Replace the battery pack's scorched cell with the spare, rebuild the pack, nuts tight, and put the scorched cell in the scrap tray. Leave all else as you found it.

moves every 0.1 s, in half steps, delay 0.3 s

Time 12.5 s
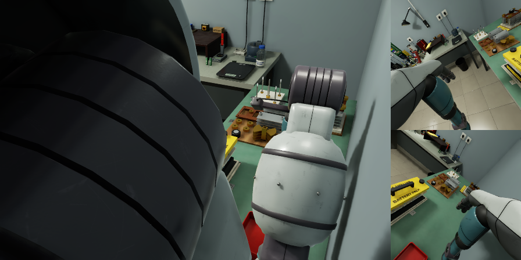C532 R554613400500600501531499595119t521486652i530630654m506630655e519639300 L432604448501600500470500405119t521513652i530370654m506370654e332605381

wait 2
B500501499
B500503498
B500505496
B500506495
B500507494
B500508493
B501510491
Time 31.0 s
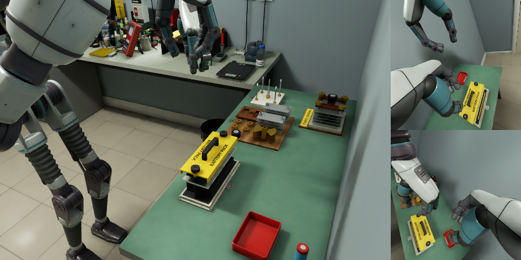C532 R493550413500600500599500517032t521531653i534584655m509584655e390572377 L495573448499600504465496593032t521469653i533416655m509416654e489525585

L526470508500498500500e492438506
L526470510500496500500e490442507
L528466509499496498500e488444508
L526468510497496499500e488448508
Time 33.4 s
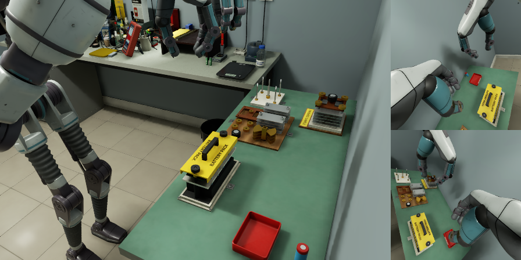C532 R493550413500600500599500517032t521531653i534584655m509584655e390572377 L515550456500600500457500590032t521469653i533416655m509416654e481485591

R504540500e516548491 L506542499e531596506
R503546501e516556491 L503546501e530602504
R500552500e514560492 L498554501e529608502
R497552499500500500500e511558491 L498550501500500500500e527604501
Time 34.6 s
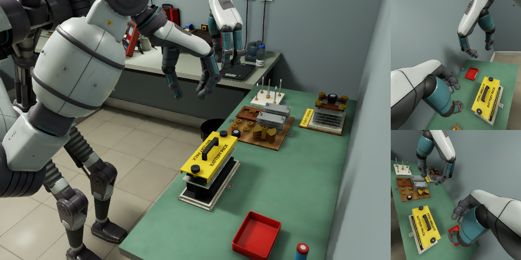C532 R493576413499600500599501517032t521531653i534584655m509584655e396600373 L516576456498600500456499590032t521469653i533416655m509416654e494535592

R500538500e507544497 L500538500e509564496
R500538500e506542495 L500538500e508562494
R500540500e505544496 L499542498e508566494
R500542500e503544497 L500542500e508566494
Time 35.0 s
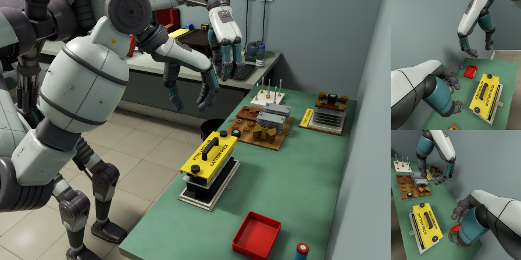C532 R493585413499600500599501517032t521531653i534584655m509584655e397610372 L515585456498600500456499590032t521469653i533416655m509416654e497549592

R500540500e503542497 L500540500e506562495
R500536500e505540496 L500536500499500498500e506556495
R500542500e503544497 L500542500e506564495
R500542500e503544497 L500542500e506564495
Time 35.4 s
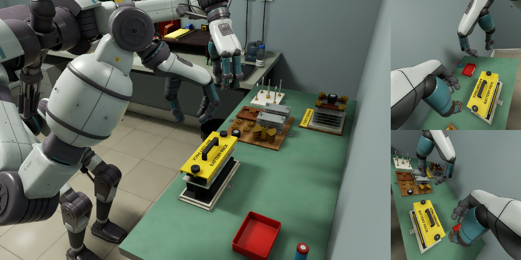C532 R493593413499600500599501517032t521531653i534584655m509584655e398619371 L515593456498600500456499590032t521469653i533416655m509416654e498562591

R500540500499500498500e503544497 L500542500e507564492
R500540500e503544497 L500544500e507564492
R500544500e502544495 L500546500e507568492
R500546500e502544495 L500544500e507568492
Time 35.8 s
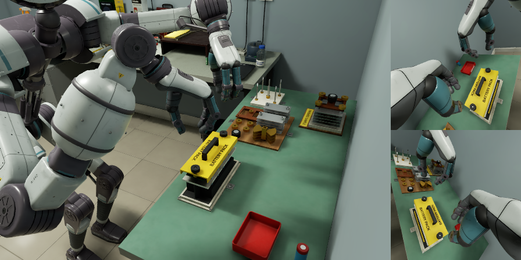C532 R493601413499600500599501517032t521531653i534584655m509584655e399627370 L515601455499600500456500590032t521469653i533416655m509416654e500575590

R500544500e505544496 L500544500e507570490
R500544500e505544496 L500544500e508572490
R500540500e506542493 L500540500e508572488
R500534500e510538493 L500534500e509570485
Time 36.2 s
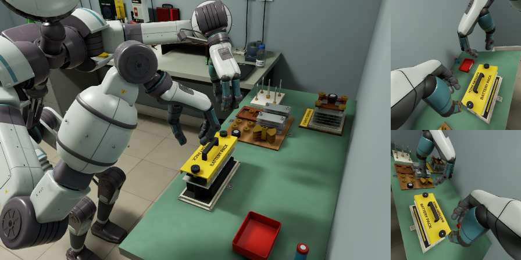C532 R493610413500600500599500517032t521531653i534584655m509584655e400636369 L515610456499600500456500590032t521469653i533416655m509416654e501589589

R500522500e508528494 L500524500e509558485
R500512500e505516496 L500512500e505544487
Re498504496 L498502501501500497500e501528488
hold
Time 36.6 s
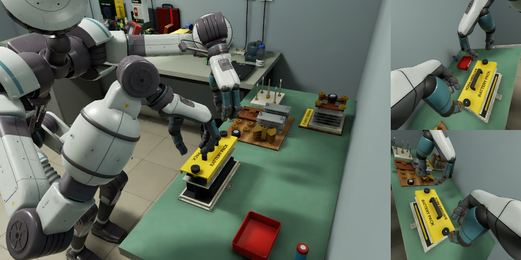C532 R493617413500600500599500517032t521531653i534584655m509584655e401645368 L515617456499600500456500590032t521469653i533416655m509416654e503603586

hold
hold
hold
R500502500499506498500e492498493 L502504499499506503500
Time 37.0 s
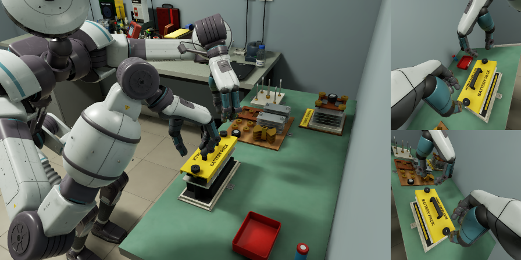C532 R493618413500600500599500517032t521531653i534584655m509584655e402646368 L515618456500600500456500590032t521469653i533416655m509416654e503609584

R498502501500514496500e484490483 L500504500499514503500
R498504501501528497500e477472469 L501506502498528501500
R499508503500542500500e476450460 L501508502498542501500
R501510502500562500500e479424453 L503512501500562500500
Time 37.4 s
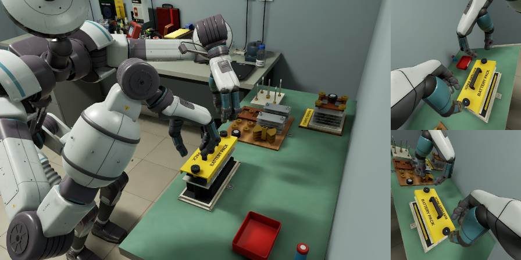C532 R493618413501600500599499514032t521531653i534584655m509584655e401646367 L515618455499600500459500591032t521469653i533416655m509416654e503610584

R501510502500580500500e491402456 L503514501500580500500
R500514500500592500500e515412476 L502516499500592500500
R501512502502594499500e533412492 L502514499499596503500
R504512505502582499500e534402493 L501514497501584502500
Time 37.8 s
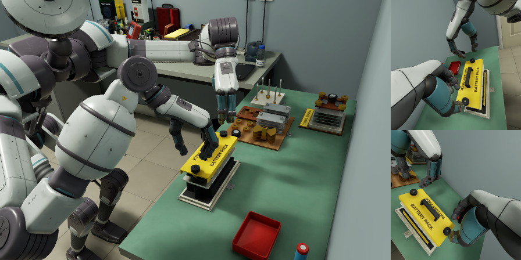C532 R493620413501600500598499480032t521531653i534584655m509584655e397636360 L515620456500600500492500600032t521469653i533416655m509416654e503612584

R503508503500566500500e524374489 L501512497500566500500
R501506502498554501500e516362491 L499508498500556500500
R499504503500552500500e515360500 L498506501502554499500
R501508502500558500500e521360513 L500508500502558499500
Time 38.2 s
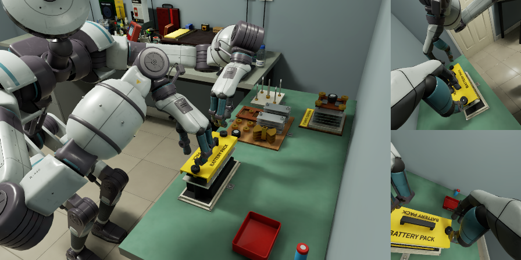C532 R494622414501600501569500427032t521531653i534584655m509584655e401617356 L516623456499600499551501586032t521469653i533416655m509416654e505616574

R503510501500562500500e527364525 L501512497502562499500
R503508501500564500500e532372536 L501514497503564501500e509470446
R503510501500576500500e539378553 L499514498502576499500e513430450
R500510500501592502500e547382566 L499510498501592497500e513392450
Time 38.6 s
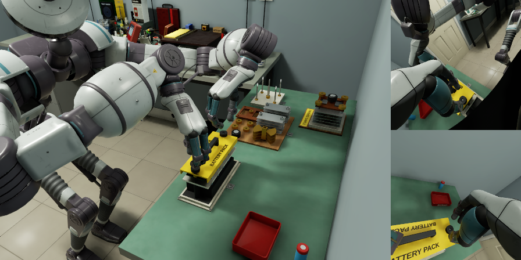C532 R493624414501600500535499406032t521531653i534584655m509584655e405590356 L516624456499600499580501559032t521469653i533416655m509416654e506616564

R501510502501596502500e546390574 L498512496501596497500e508384444
R503512501500592500500e540402574 L500514496502592499500e502390440
R503510501500578500500e530418568 L501512497502578499500e496404447
R503508501500560500500e520436555 L500508500502560499500e493412464
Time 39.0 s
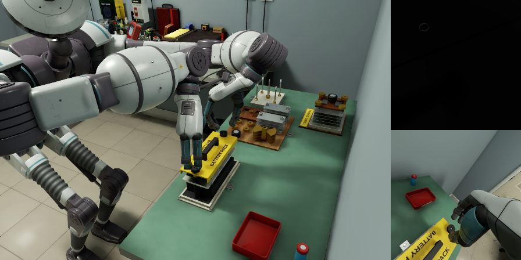C532 R494626414501600500479500402032t521531653i534584655m509584655e412564366 L515627455499600499600501506032t521469653i533416655m509416654e508604554

R501504502501540502500e513456538 L498506501501540497500e494432476
R501502502501524502500e509474525 L498502501501524497500e495456485
R500502500500512500500 L500502500501512497500
hold
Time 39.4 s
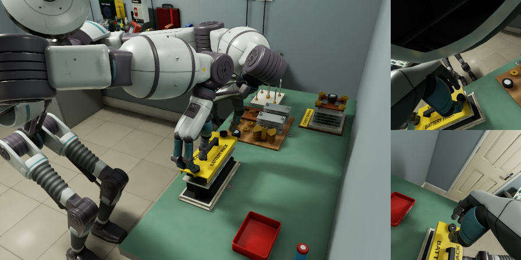C532 R494629414502600499434501425032t521531653i534584655m509584655e418547379 L516629455499600499590501457032t521469653i533416655m509416654e507585544

hold
L500500500500500500500
L500500500
R500502500 L500504500e499490498
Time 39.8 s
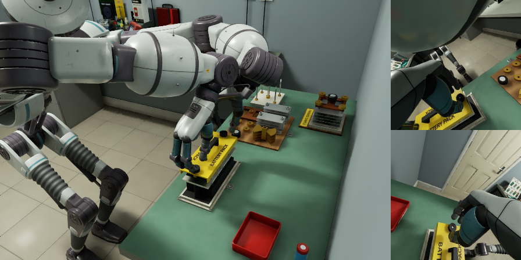C532 R494629414502600499428501431032t521531653i534584655m509584655e420544382 L516630455500600500587500450032t521469653i533416655m509416654e507579543

R500506500 L501508502e499486498
R500508500501500502500 L501512502e499486498
R502510499 L501512502e499488498
R500512500 L500512500e497486503
R500512500 L500512500e497482499
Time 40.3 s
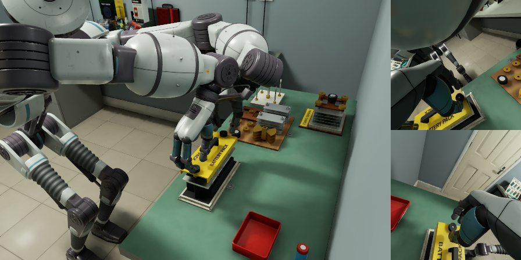C532 R494629414501600499428501430032t521531653i534584655m509584655e420544382 L516631455500600500587500450032t521469653i533416655m509416654e507578542

R500512500 L500512500e497484499
R502510499 L500508500e497486499
R500510500 L500508500e498492501
R500506500 L500506500e499494498
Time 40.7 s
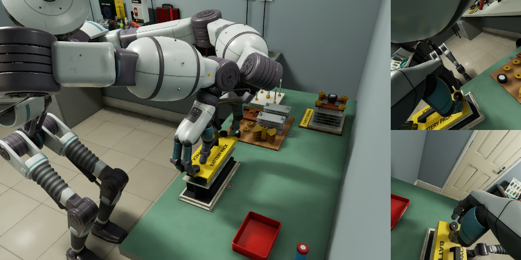C532 R494632414501600500428500430032t521531653i534584655m509584655e420546382 L516634456500600500587500450032t521469653i533416655m509416654e506575543

R500506500 L500508500
R500500500 L500500500
L500500500
hold
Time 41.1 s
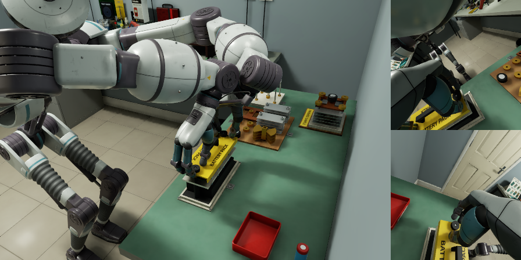C532 R494633414501600500428500430032t521531653i534584655m509584655e421546382 L516635456500600500587500450032t521469653i533416655m509416654e506573542

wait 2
Rt500501500
hold
L500502500
L500504500502498499500
L500506500
L500500500500500500500
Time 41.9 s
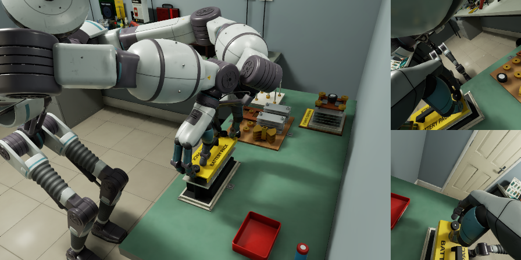C532 R494633414501600500428500430031t521532653i534584655m509584655e421546382 L516635456500600500587500450032t521469653i533416655m509416654e506573542

hold
Lt500499500
Rt500499500
hold
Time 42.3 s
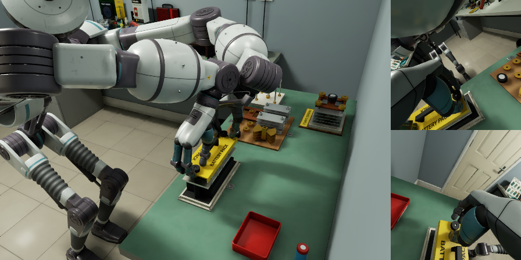C532 R494633414501600500428500430031t521532653i534584655m509584655e421546382 L516635456500600500587500451032t521469653i533416655m509416654e506573542

hold
Rt500502500i500498500m500498500 L502500499t500498500i500502500m500501500
R500498500t500505500i500494500m500495500 L502498499t500495500i500506500m500504500
Rt500505500m500494500 Lt500495500m500505500
Rt500505500i500494500m500494500 Lt500495500i500506500m500505500
Rt500504500i500495500m500495500 L500500500501500497500t500495500i500505500m500505500
Rt500504500i500499500m500499500 Lt500500499i500502500m501500500
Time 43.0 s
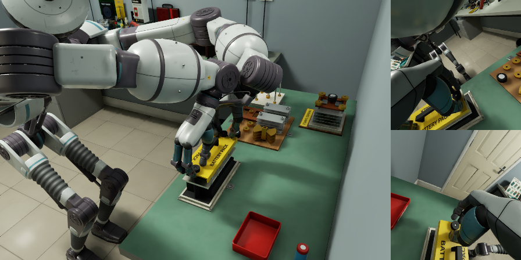C532 R494633414501600500428500430028t521534653i534582655m509582655e421546382 L516635456500600500587500450028t521466653i534418655m509418654e506573542

Rt500502499i499498499m500498499 L500500500500500500500t501494498i499504498m500502499
Rt501510497i499494498m500494497 Lt501486496i499508497m500506497
Rt501517494i498490496m500490495 Lt502478493i498512496m499510496
Rt502520493i498488496m500489495
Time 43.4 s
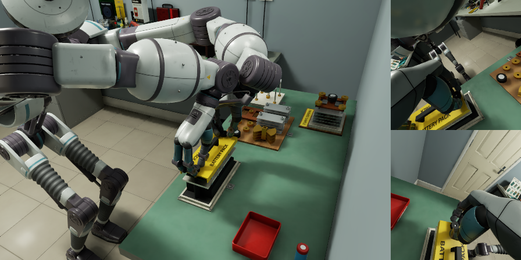C532 R494633414501600500428500430018t522539653i534577655m509577655e421546381 L516635456501600500587499450019t521462653i534422656m509422655e506573542

R502500499500498500500t502520493i498488496m499488495 L500500500500496500500t502482495
R502498499500492500500 L500500500500490500500t502486496i499509497m500507497
R500498500500480500500 L500500500500480500500
R501498502500464500500 L501500502500466500500
